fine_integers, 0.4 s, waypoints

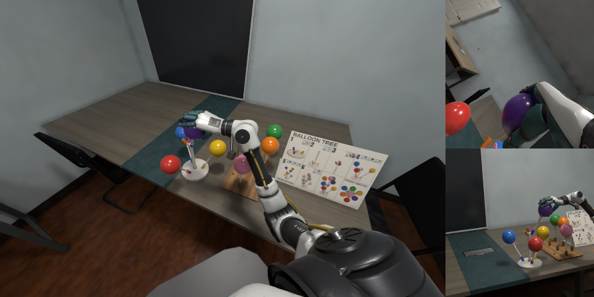R 560 -131 389, 69 41 -60, 21 68 70, 96, tips 15 -12 123, 21 102 125, 4 105 125, -13 105 122, -28 103 103. Base. Camera 73 -38 751, 66 -30 -69, -42 -91 0
55975,-13090,38884,6318,22803,8512,9600,1471,-1159,12316,2101,10239,12530,439,10494,12536,-1258,10535,12157,-2788,10296,10301,0,0,0

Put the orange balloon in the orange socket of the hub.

53572,-15170,41373,6323,22832,8464,9600,1481,-1295,12269,2108,10571,12391,441,10633,12530,-1253,10656,12156,-2805,10484,10191,-4,-2,-1
